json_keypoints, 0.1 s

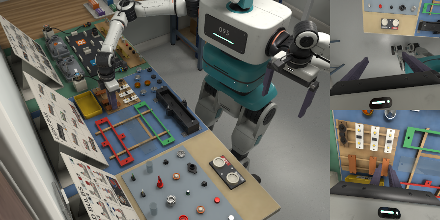R 502 -315 845, 0 0 -100, 22 98 0, 23. L 241 339 1143, 0 0 -100, 0 -100 0, 128. Base. Camera 1039 650 1908, -46 -52 -72, -73 68 -2
{"right": {"points": [502.7, -315.1, 965.1, 497.7, -336.4, 845.2, 507.1, -294.0, 845.1]}, "left": {"points": [240.8, 339.2, 1262.6, 241.0, 265.1, 1142.6, 241.0, 413.1, 1142.5]}, "base": [0.0, 0.0, 0.000]}

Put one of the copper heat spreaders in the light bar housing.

{"right": {"points": [502.7, -315.1, 967.1, 498.4, -333.2, 847.2, 506.3, -297.4, 847.1]}, "left": {"points": [240.7, 339.0, 1262.7, 240.9, 264.9, 1142.7, 240.8, 412.9, 1142.6]}, "base": [-0.2, 0.0, 0.000]}
